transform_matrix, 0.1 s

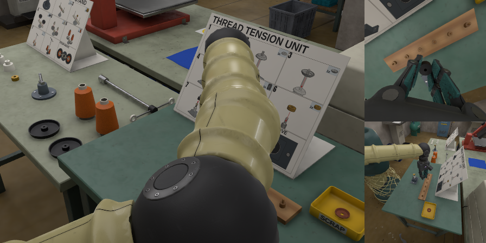R 777 -219 97, 1 0 -100, -69 -72 -1, 24. Camera 251 -683 620, 56 63 -54, 75 -67 0
matrix: 0.723 -0.691 0.010 0.777 -0.691 -0.723 0.004 -0.219 0.005 -0.010 -1.000 0.097; gripper: 0.024

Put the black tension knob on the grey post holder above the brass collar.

matrix: 0.926 -0.377 0.008 0.748 -0.377 -0.926 0.009 -0.220 0.004 -0.011 -1.000 0.111; gripper: 0.017
